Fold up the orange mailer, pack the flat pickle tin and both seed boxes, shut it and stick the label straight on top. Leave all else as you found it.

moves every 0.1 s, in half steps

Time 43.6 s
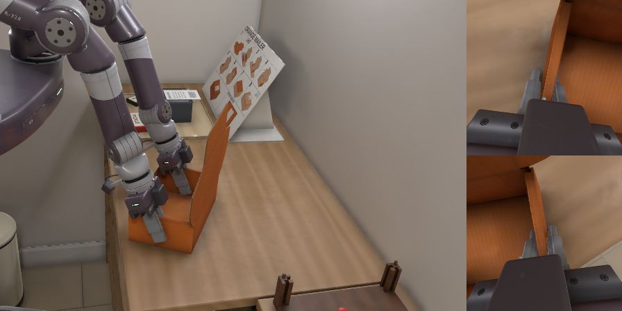C530 R480696484540591489479498402013e430580485 L490700538540591496480505402015e436587552

hold
R503510496494500501509
R503518496
R503524496496502500500
R504524498
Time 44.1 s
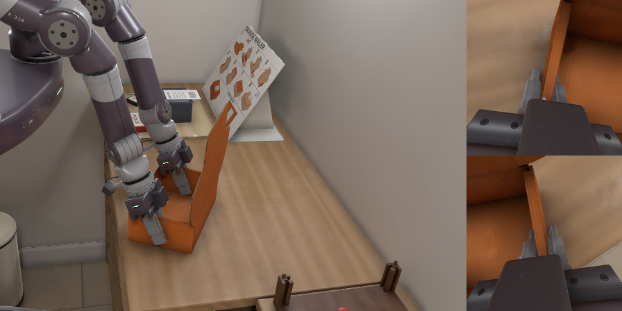C530 R480698484540591488478496403015e431582486 L490700538540591496480505402015e436587552

R501524497498500501506
R501522497
R499522498
hold
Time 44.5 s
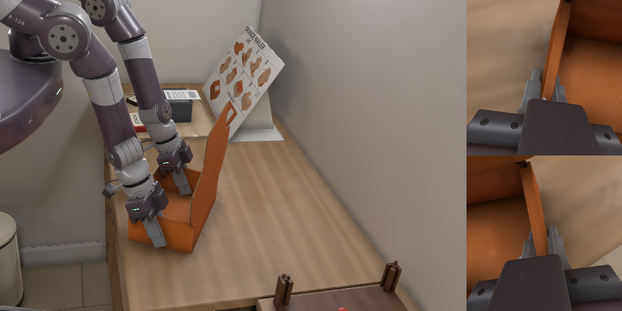C530 R480699484540591488478497403015e431583485 L490700538540591496480505402015e436587552

R501520497496500500490
R502520499
R503520496496498500493
R503520496494498501493
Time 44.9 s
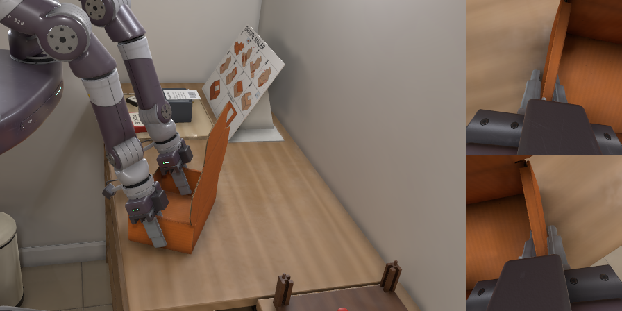C530 R480699484540591489478498402013e431584485 L490700538540591496480505402015e436587552

R503520496494500501493
hold
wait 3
R503512496493500499511 L505508502507498497510
R501506497 L505502502507498497507
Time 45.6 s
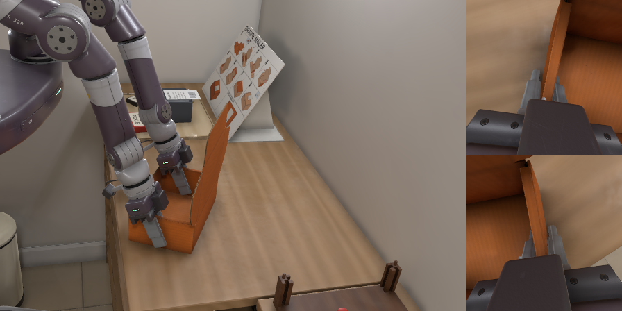C530 R480700484539591489478498402024e431583485 L490700538540591497480505402024e436587552

R501504497
L504502500e505500493
L504502498501500497500
hold
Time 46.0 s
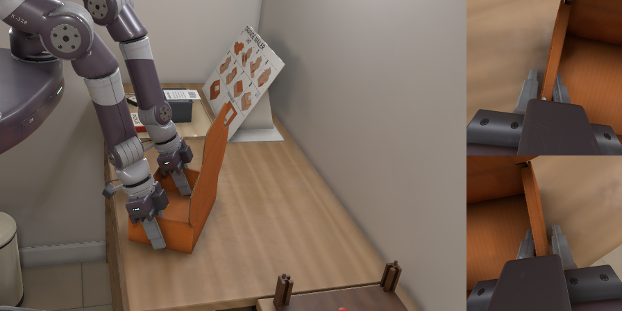C530 R480699483539591487478496402024e431583486 L491700538541591499480508402022e437586551

L502502499
hold
hold
R502506499499500498511 L502502499499500498513
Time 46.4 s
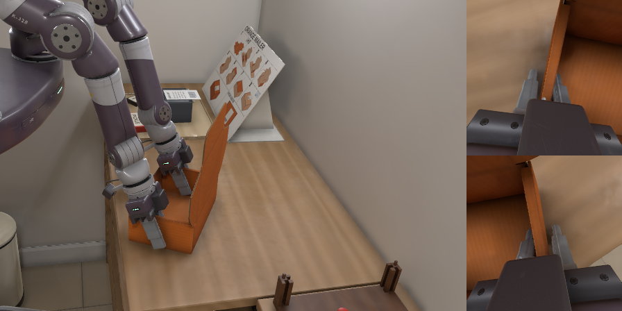C530 R480699483539591487478496402027e431583486 L491699538541591499480508402022e437586551

R504500500505500491500 L504496498495500494500e499498503
R507490501511502481500 L505486497487500486500e543470492
R507486501515502477500e476498483 L505480496481500485500e522476505
R504492503513502485500 L501484488481502489500e501490511
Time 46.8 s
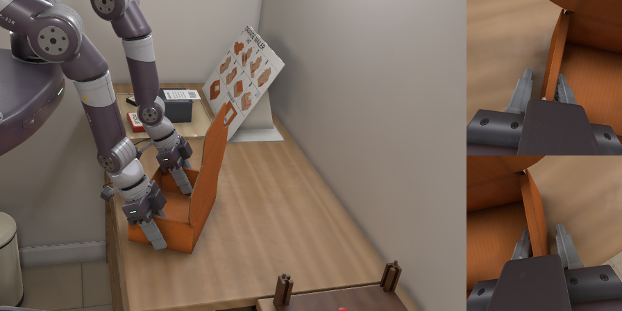C530 R481698483549587494478506403035e426583483 L492697537548587491480501402035e440582551

R500494504505500493500 L497492495493502495500
L496498502
hold
hold
hold
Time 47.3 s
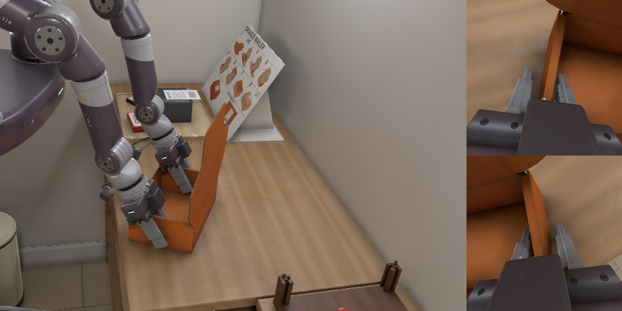C530 R481697484550586495478508403035e425583483 L492697537550586490480500402035e439582552

hold
hold
hold
R498498501
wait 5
R498496501502500499505 L500494500498500501505
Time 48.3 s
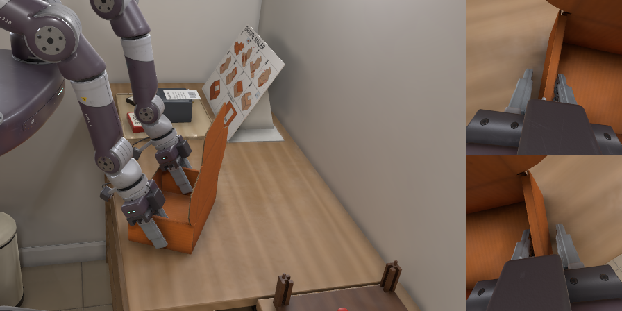C530 R481697484550586495478508403035e425583483 L492697537549586490480500402036e439582552

R503478501511500495500 L502472499495500504500
R505460502517500494500 L504452498493502508500
R501462502512500501500 L503456501496502511500
R499472498503500512500 L499470503503502514500
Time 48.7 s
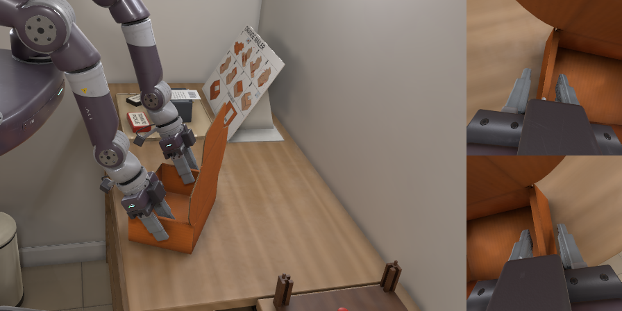C530 R482690484551586503478516404040e423578480 L493688537544589487479496402040e437576555

R501476497499498516500 L501476502505500515500
R501476497498498519500 L501478502505500515500
R499476498498498519500 L500478500505502515500
R499476498499498516500 L502476499505502515500
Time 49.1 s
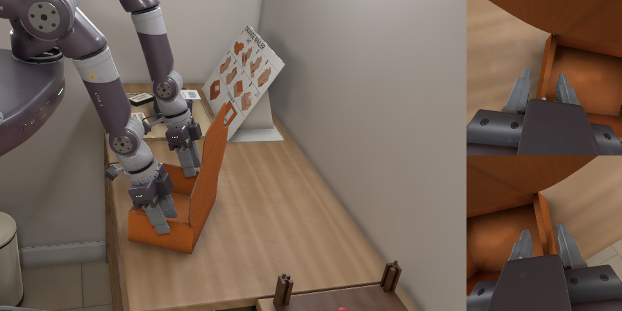C530 R482685483539592502477512403040e425572480 L493683537533594489478496402040e442569554

R497476499497498517500 L500476500507500514500
R497476499497498517500 L496478497504500513500
R498476496497500517500 L495478498504502513500
R499474494497500517500 L495480504506502513500
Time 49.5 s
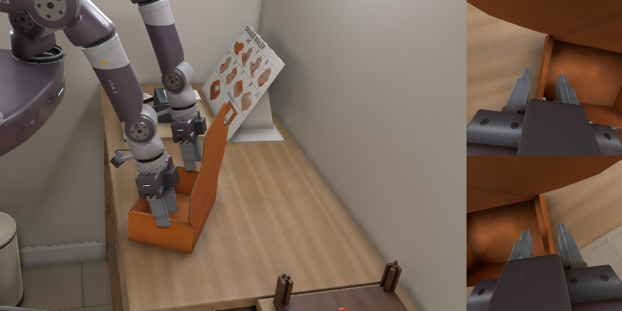C530 R482680482527596501477507403040e428567480 L493679537522597493478498403040e445564553

R497474499499498516500 L498480505506500513500
R498476505502496517500 L501478502506500513500
R498478501499498516500 L501478502504500513500
R500478496496500515500 L498482501503500512500
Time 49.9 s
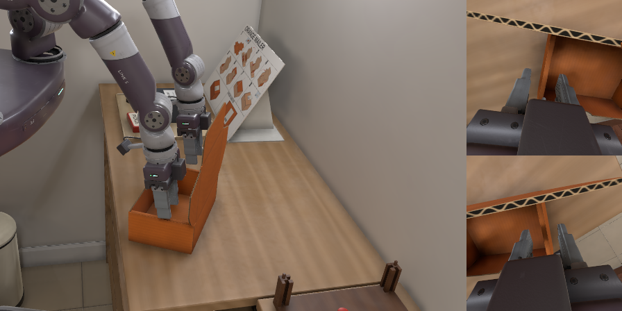C530 R482675482515599500478503403040e430564479 L493674538513599496478499402040e445562553

R498484496498500510500 L498488501503500507500
hold
hold
hold
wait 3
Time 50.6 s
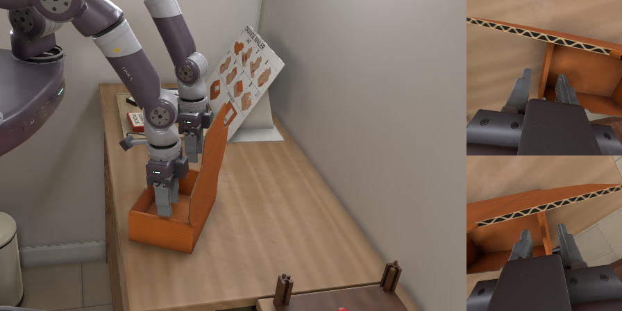C530 R482674482512599500478502403040e430564479 L493674538511599498478500402040e446562553

R498486492499486498500 L502484508499514498500
R498468481501468497503 L508468516498532496504
R496446469503446496500 L515446531497554495500
R499426456502426495500 L520426541497574493500
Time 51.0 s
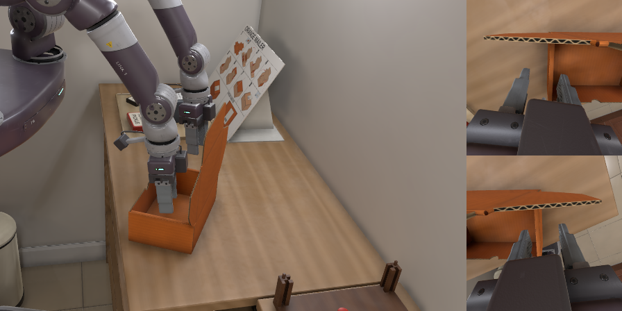C530 R482667478513599503501503400043e427559476 L495667541512599494456500410044e444557557

R498418450501414493500 L524418544497586493500
R501418451504410494500 L527418542497590493500
R509428460504408494500 L531428532497592493500
R521444470501408493500 L534444515497592490500
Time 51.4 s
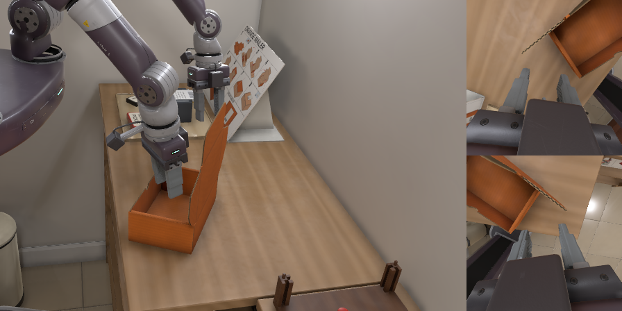C530 R483650468513598515564503423043e421552469 L501650550510598483410502457044e441551566

R541472493501410493500 L542474486497590490500
R555502513502416495500 L546502462497586493500
R547538519503440496500 L534538461497562499500
R528562513503466496500 L519562475499534503500
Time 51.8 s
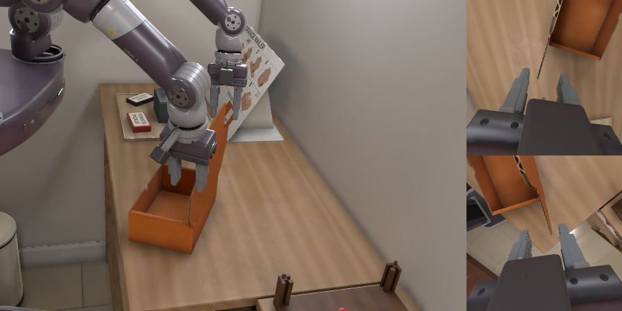C530 R493650469505597522596501472043e432559467 L510650545502597477401505516044e449559565

R510560506501486497500 L506560488502514504500
R497544504 L496544497501504502500
R494522501 L494522501500500500500
hold
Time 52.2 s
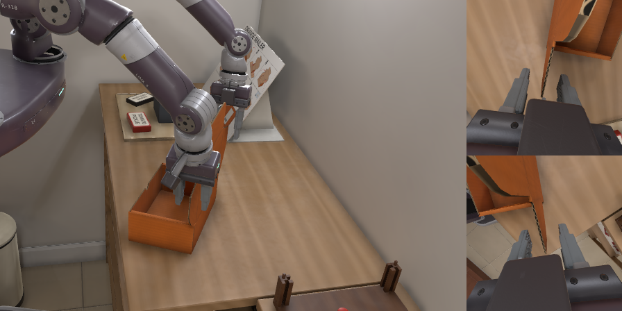C530 R495660469505597523598500478043e436565467 L511660543498597478403503523044e454566564

hold
R498498501499500498460 L500500500500500500460
R499500503499500498460 L499502498500500500460
R499500503500500500464 L497502499500500500460
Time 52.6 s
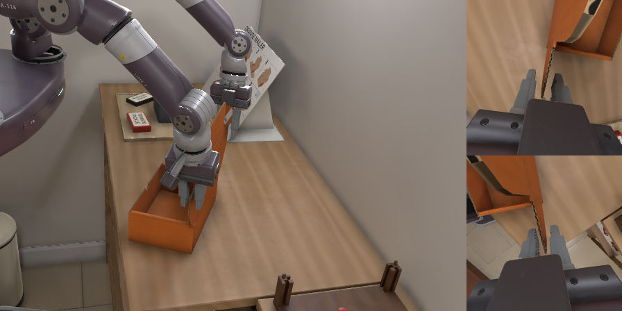C530 R495661469506597522598499478007e436565467 L511660543498597478403503523012e454567563

L496500502500500500489
R496500502500504500500 L496500500500496500500
R487500506500526500500 L487500502500474500500
R478500510500552500500 L476500501500450500500
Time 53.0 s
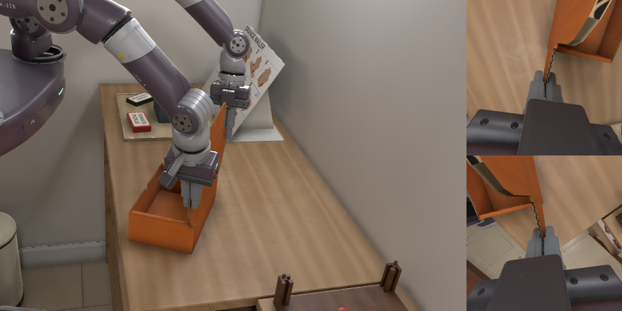C530 R494661470507597522595500470006e435564467 L511660543500597478401503514007e453565564

R469500519500574500500 L463500498500426500500
R466500526500588500500 L456500492500410500500
R471500532501594502500 L457500485498404501500
R477500535501594502500 L463500478498406501500
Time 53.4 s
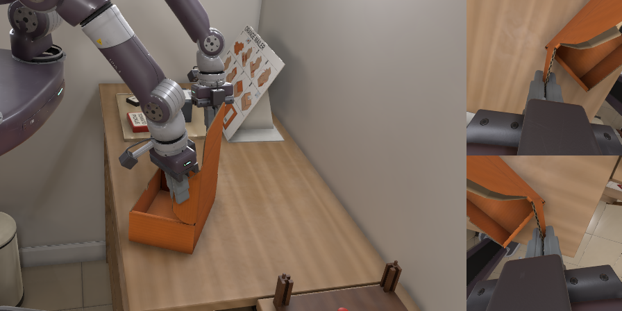C530 R488661474519597513559499419006e427557472 L503660542514597482412504453007e445557562

R485500538501592502500 L469500473498410501500
R490502538503588501500 L474500468498412501500
R495502540503588501500 L478500464498412501500
R501502539503586501500 L483500464498414501500
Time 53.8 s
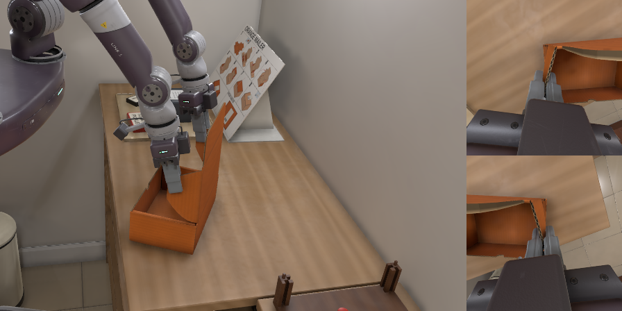C530 R486661482523597499494500400007e425554480 L497660536523597494463503407007e440553554

R506502535500578500500 L488500466498424501500
R507502528500568500510 L493500468498434501510
R503500514502536499504 L495498485498468501507
R495496498503490501519 L497494508498520501525
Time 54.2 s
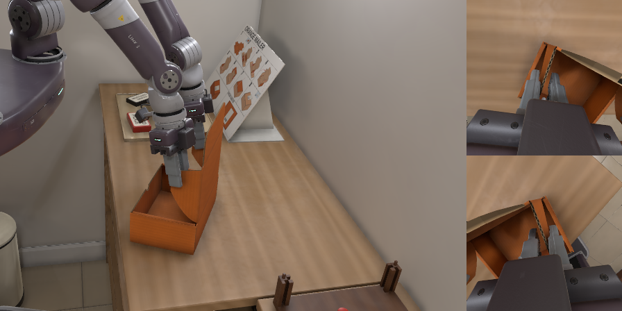C530 R487661487521597489450500413016e426556485 L496660530523597504507502400014e438554548

R490484485502454499500 L502476521500556500500
R488470475500432500521 L502452532500576500521
R484450468500432500500 L491446551501576502500
R481432460501444502504 L476458574504562503506
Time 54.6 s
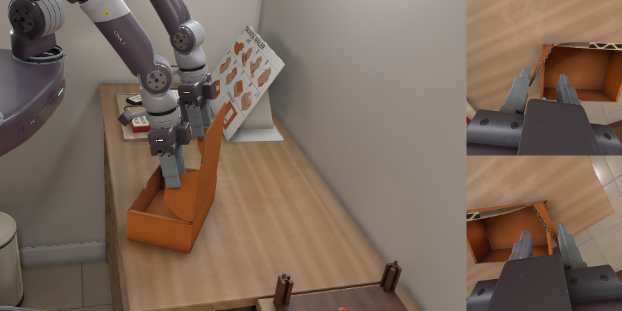C530 R485655482523597498490501401040e422550480 L496653538522597493460502409043e436547557

R461436443501472506500 L456484597506548504500
R438458423500506513500 L440512614507534505505
R425490414501526515500 L430528621508528507500
R426518416501532515500 L429532623510526506505
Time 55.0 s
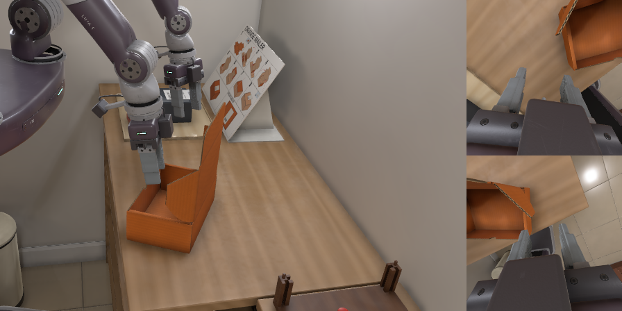C530 R474646467517599501493502400044e413543473 L484653561516598491435504424054e431543569

R442532435498528514500 L430534621510526506500
R461530457498518510500 L430534621510526506505
R480520476498510505500 L428538622510526506500
R489508492 L426540623511526508505
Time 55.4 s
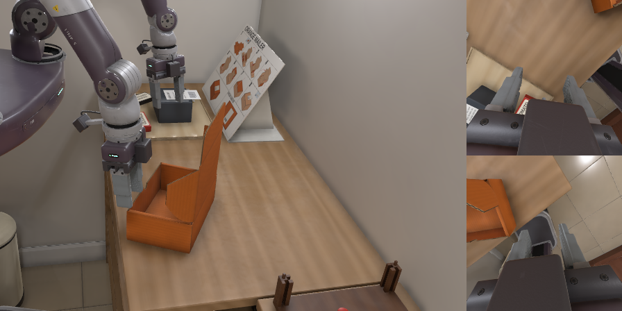C530 R465652456510599499478501402044e413544469 L469661587511599493421505439064e427545582

L425542621511524508500
L425546616510524506507
L426548614510526506500
L427546611510526506500
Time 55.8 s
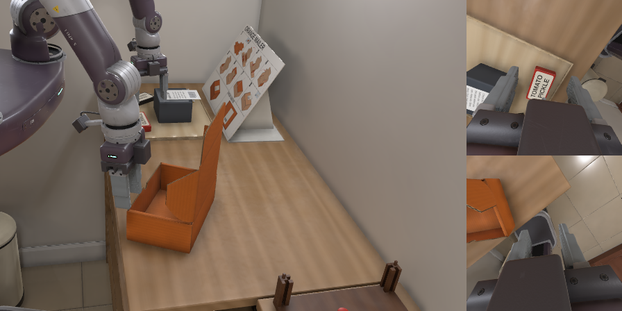C530 R465652456510600498478501403044e413544469 L454671613506600497411504455076e425551597

L440538591510520506500
L456528566507514505500
L474516537504508505500
L488504512504504503500
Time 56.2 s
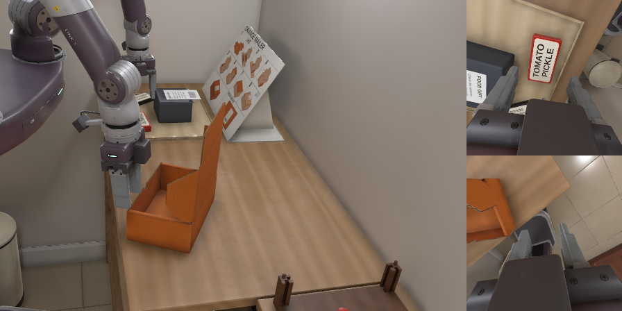C530 R465652456510600498478500403044e413544469 L444677628503600500406502465076e423556607

L496500502
hold
hold
hold
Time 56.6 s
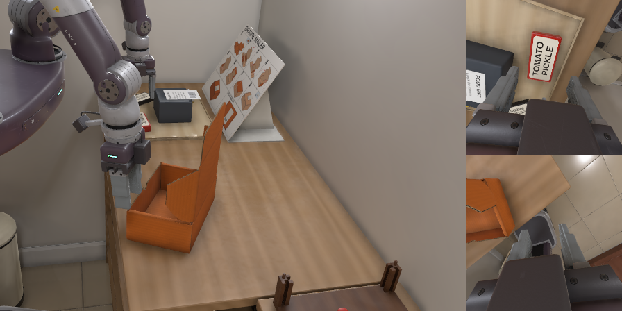C530 R465652456510600498478500402044e413544469 L444677628502600501406502466076e423556607

L498518501
L498540501
L498564501
L498578501
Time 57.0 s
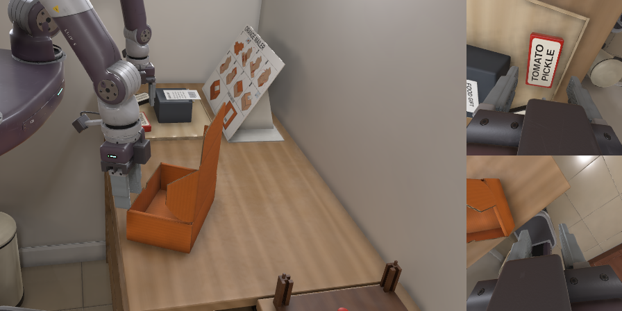C530 R465652456510600498478500402044e413544469 L444686628502600501406502466076e426563611

L497568499
L496544500
L497520499
hold
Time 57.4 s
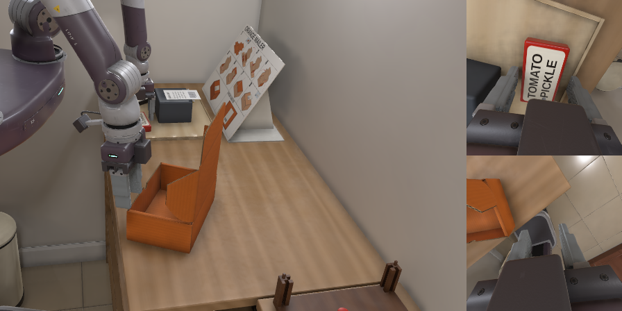C530 R465652456510600498478500402044e413544469 L444697629502600501406502466076e429572614

hold
L497498499500500500474
hold
L497500499
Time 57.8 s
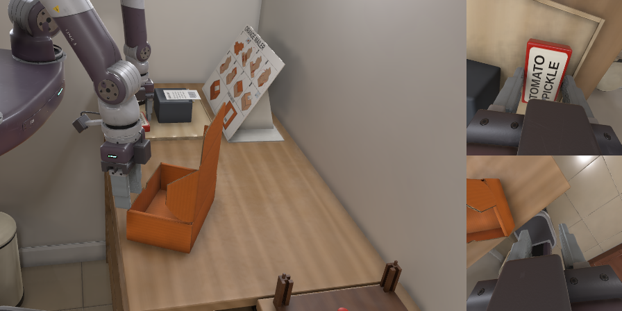C530 R465652456510600498478500402044e413544469 L444697628502600501406502466058e429572614

hold
hold
hold
L499478498500500500490
L499452498
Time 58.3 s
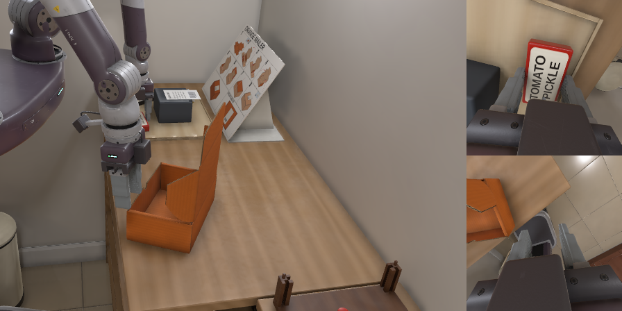C530 R465652456510600498478500402044e413544469 L443695628502600501406502466058e429571614

L501416493
L505392478499496498500
L519414438499484498500
L534452397500474500500
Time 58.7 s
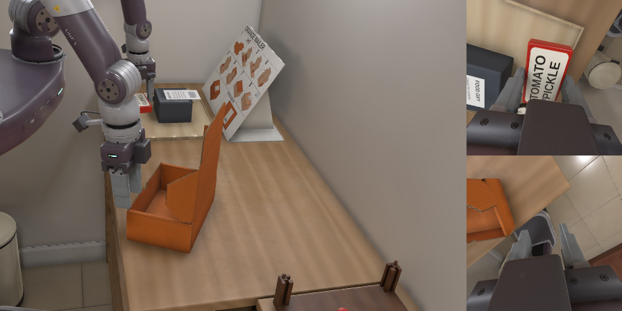C530 R465652456510600498478500402044e414544469 L446677622503600502408503461058e425555604

L542482375498470501500
L544494370497468499500
L545498367497468499500
L542498366497468499500
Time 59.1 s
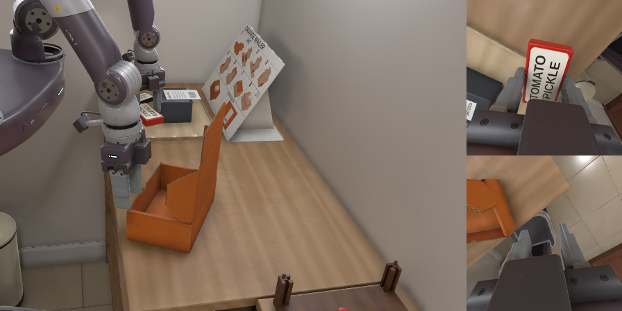C530 R465652456510600498478500402044e413544469 L456675595502600503420503440058e431552585

L542500366497468499500
L542500366497468499500
L544498365496468497500
L542498366495468498500
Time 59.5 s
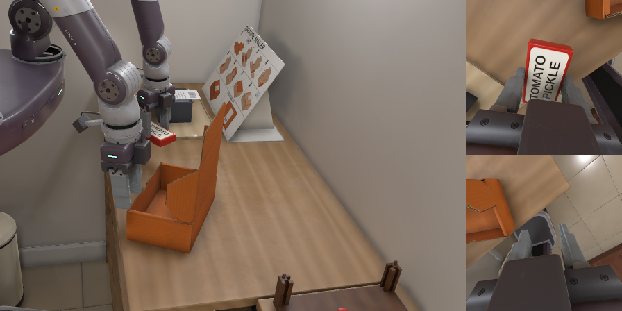C530 R465652456510600498478500402044e413544469 L466675566502600503437504423058e436554567

L542498366496468500500
R498498501 L543498368497468499500
L545498367497468499500
L545500367497468499500
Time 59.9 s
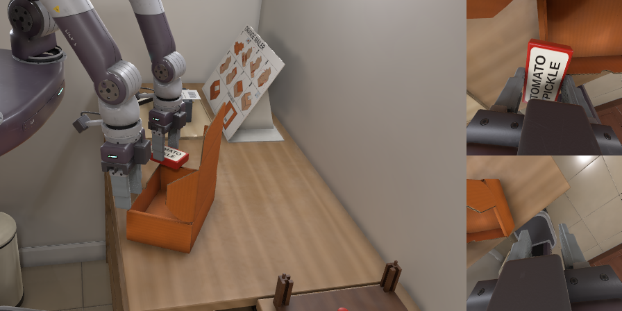C530 R465652456510600498478500402044e413544469 L476675537501600503457503410058e440559550

L541510373497468499500
L536528387497472499500
L523560424496482497500
L510588466496492497500
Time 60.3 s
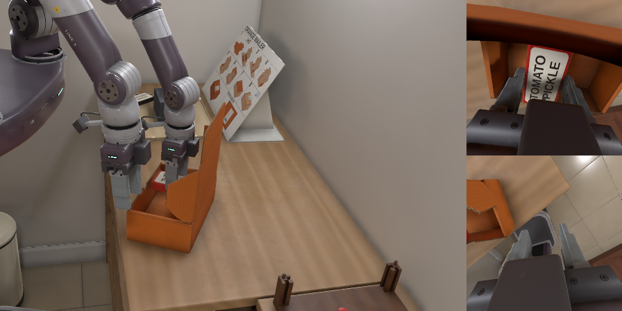C530 R465652456510600498478500402044e413544469 L484682515501600503475503403058e445571537

L502592490
L499578498
L498552501
L496530502
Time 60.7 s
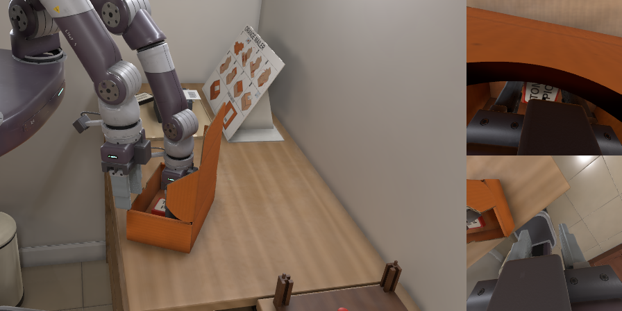C530 R465652456510600498478500402044e413544469 L484698513501600502477502403058e448585534

hold
L498518501500500500510
L498518501500500500504
L500506500500500500506
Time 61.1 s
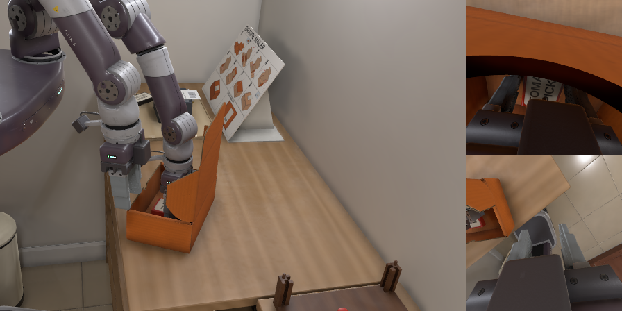C530 R465652456510600498478501402044e413544469 L484701513501600502477502403066e449587534

L498462501
L495424503
L494394510499498498500
L492386524500496500500
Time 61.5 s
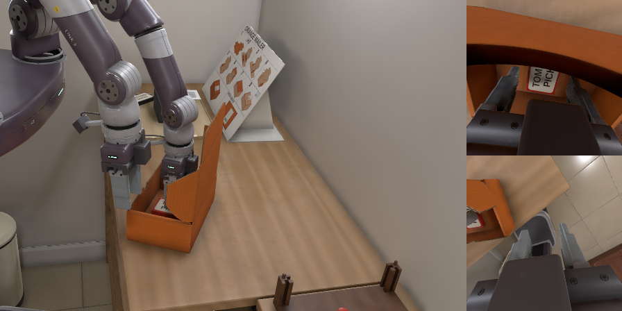C530 R465652456510600498478501403044e413544469 L484687514502600502477502403074e445575536

L482422564501488502500
L472466607501480502500
L466490627501476502500
L465496635501474502496
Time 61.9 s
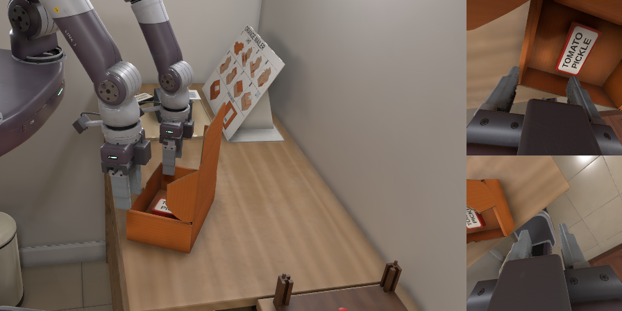C530 R465652456510600498478501402044e413544469 L479676533501600501490502401074e441561548

L464500633501474502500
L462500632503474501500
L462500632502474499500
L463500631502476499500
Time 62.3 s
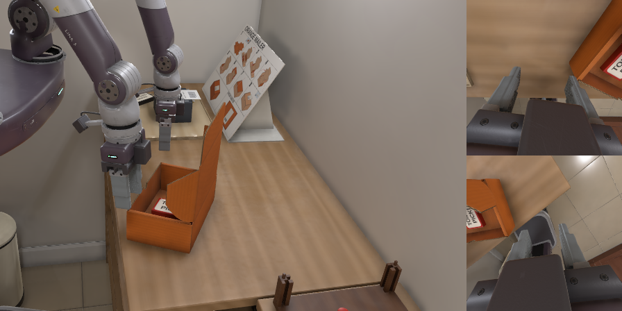C530 R465652456510600498478501402044e413544469 L471676562501600501509501400070e439556565

Re500498500 L464500633503474501500e483496579
L463500631503474501500
L463500631503474501500
L463500634503474501500
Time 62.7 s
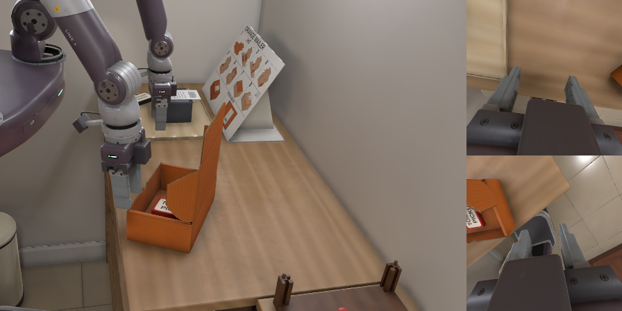C530 R465652456510600498478501402044e414544469 L464676590501600501528501404070e435555583

L463500634503474501500
L463500631503474501496
L462500632503474501500
L463498634503474501500
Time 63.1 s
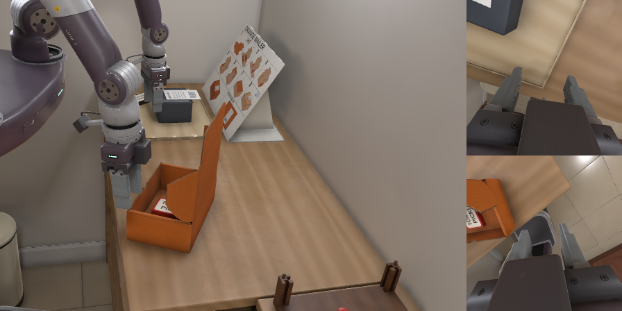C530 R465652456510600498478501402044e414544469 L456677618500600501546501411066e430557600

L463498634504474503500
L463500634504474503500
L463500631503474501500
L463498631503474501500
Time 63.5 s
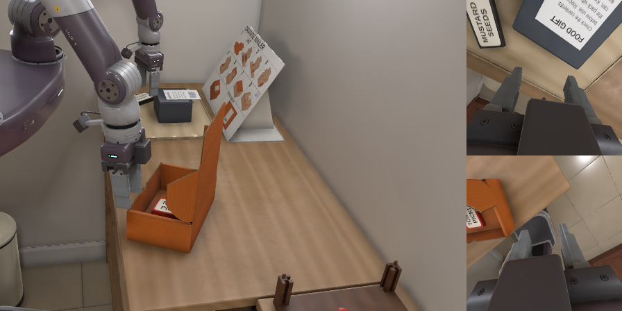C530 R465652456510600498478501402044e414544469 L448677647499600501562501421066e424561616

L464498627503476501500
L466500619503478501500
L473498591503482501500
L481496558503488501500
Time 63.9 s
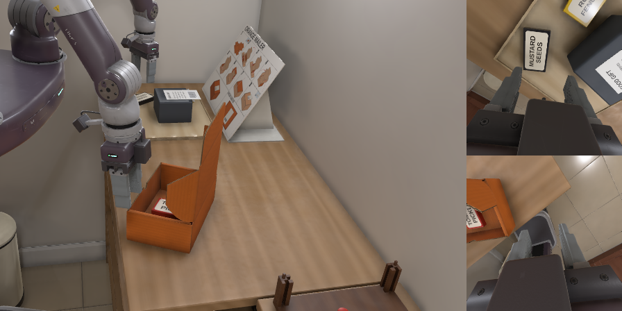C530 R465652456510600498478500402044e414544469 L441677671499600501574502432066e419569629

L491496527
L495498509
L498500501502498499500
hold
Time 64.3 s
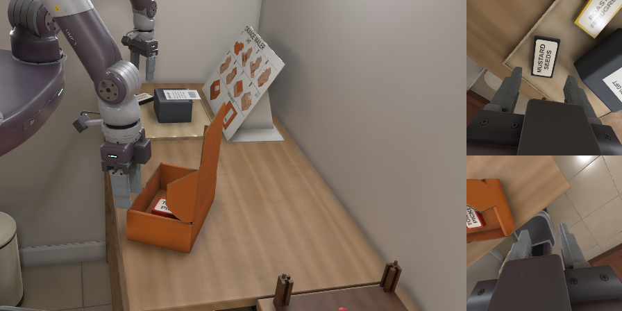C530 R465652456510600498478500403044e414544469 L440677675499600502576502435066e418570630

hold
hold
hold
hold
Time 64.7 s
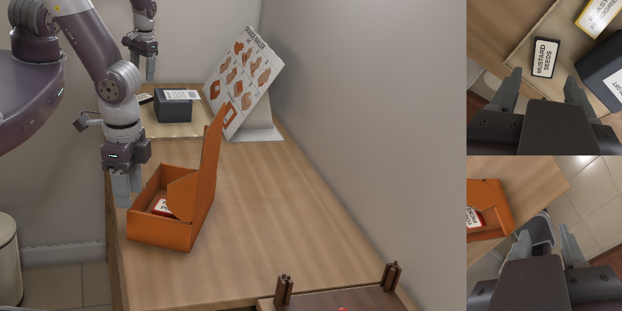C530 R465652456510600498478500402044e414544469 L440677675499600502576502435066e418571630

L497496495
hold
hold
L498498496
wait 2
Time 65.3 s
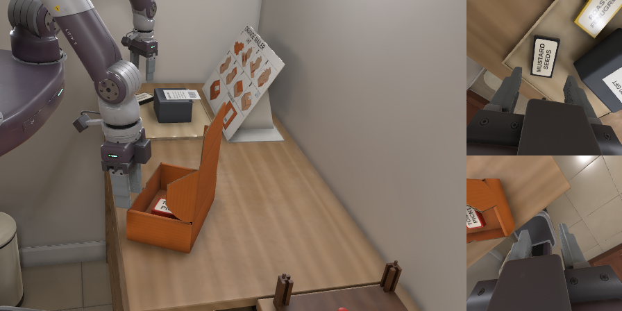C530 R465652456510600498478500402044e414544469 L440677675499600502576502435066e418570630

L497522499500500500504
L497552499500498500508
L495576498
L495586498502498499500
